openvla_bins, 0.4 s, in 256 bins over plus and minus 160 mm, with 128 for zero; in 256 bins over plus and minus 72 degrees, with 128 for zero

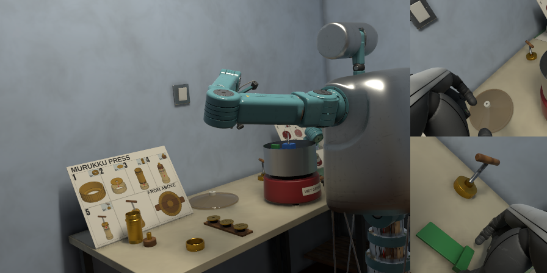R 440 177 1994, 10 99 14, -59 -6 80, 29, tips 16 17 125, 15 78 125, 6 44 74. L 112 -25 1530, 33 91 25, 44 8 -89, 25, tips 16 -19 106, 16 -75 108, 6 -43 74. Base. Camera 528, -10 -99 -14

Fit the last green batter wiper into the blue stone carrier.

129 140 129 128 128 128 46 128 132 128 128 123 128 128 128 128 128 128 128 128 128 128 66 128 128 128 128 128 128 128 128 128 128 128 128
